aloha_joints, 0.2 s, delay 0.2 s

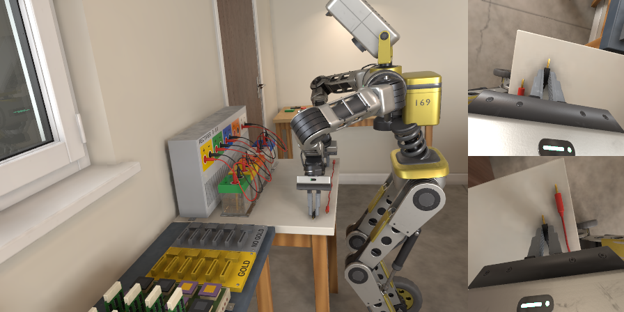R joints 83 38 -125 126 63 -88 7, 275 -229 15, 0 -43 -90, -100 1 0, 11. L joints 83 48 -126 128 58 -87 -1, 279 270 15, 1 42 -91, 100 -2 0, 11. Torso joints 370. Base. Camera 144 1418 579, 31 -91 -29, -95 -29 -11
[1.455, 0.832, -2.198, 2.232, 1.012, -1.522, -0.019, 0.10, 1.452, 0.662, -2.186, 2.205, 1.100, -1.537, 0.126, 0.10, 0.370, 0.000, 0.000, 0.000]

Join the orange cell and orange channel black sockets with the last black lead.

[1.495, 0.848, -2.171, 2.254, 1.059, -1.545, -0.037, 0.00, 1.505, 0.686, -2.155, 2.242, 1.155, -1.563, 0.099, 0.00, 0.370, 0.000, 0.000, 0.000]
